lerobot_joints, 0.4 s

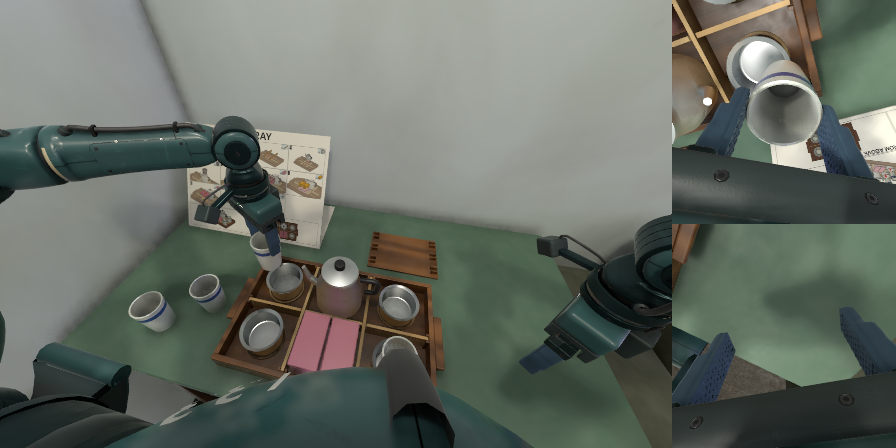R joints 101 71 -105 134 -91 84 17, 321 -257 146, 0 1 -100, 72 -70 0, 90. L joints 98 58 -100 116 92 -86 27, 404 241 160, 0 0 -100, 51 86 0, 57. Torso joints 374. Base. Camera 109 19 527, 71 17 -69, 24 -97 0
{"right_j1.pos": 100.8, "right_j2.pos": 70.9, "right_j3.pos": -105.3, "right_j4.pos": 134.4, "right_j5.pos": -90.9, "right_j6.pos": 83.6, "right_j7.pos": 17.4, "right_grip.pos": 82, "left_j1.pos": 97.9, "left_j2.pos": 58.3, "left_j3.pos": -99.6, "left_j4.pos": 116.5, "left_j5.pos": 92.4, "left_j6.pos": -85.8, "left_j7.pos": 27.4, "left_grip.pos": 52, "t1.pos": 374.2, "forward.pos": 0.0, "left.pos": 0.0, "turn_left.pos": 0.0}

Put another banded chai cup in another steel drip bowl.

{"right_j1.pos": 102.1, "right_j2.pos": 78.9, "right_j3.pos": -105.0, "right_j4.pos": 130.1, "right_j5.pos": -90.3, "right_j6.pos": 86.0, "right_j7.pos": 5.1, "right_grip.pos": 82, "left_j1.pos": 93.6, "left_j2.pos": 54.2, "left_j3.pos": -101.8, "left_j4.pos": 118.2, "left_j5.pos": 87.7, "left_j6.pos": -81.0, "left_j7.pos": 34.1, "left_grip.pos": 49, "t1.pos": 375.6, "forward.pos": 0.0, "left.pos": 0.0, "turn_left.pos": 0.0}
